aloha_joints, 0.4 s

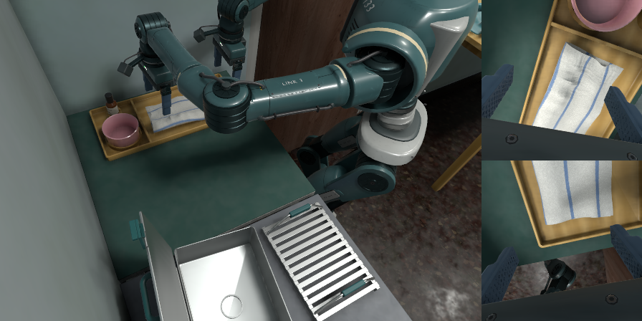R joints 82 -7 -85 73 79 -91 25, 437 130 947, 5 4 -100, 81 -58 2, 100. L joints 85 47 -87 78 -98 90 -88, 550 316 946, 3 7 -100, 87 -50 -1, 100. Torso joints 402. Base. Camera 72 859 1617, 22 -55 -80, -89 -44 6
[1.491, 0.813, -1.518, 1.364, -1.704, 1.564, -1.540, 0.91, 1.439, -0.130, -1.479, 1.267, 1.373, -1.588, 0.438, 0.91, 0.402, 0.000, 0.000, 0.000]

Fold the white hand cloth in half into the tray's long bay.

done
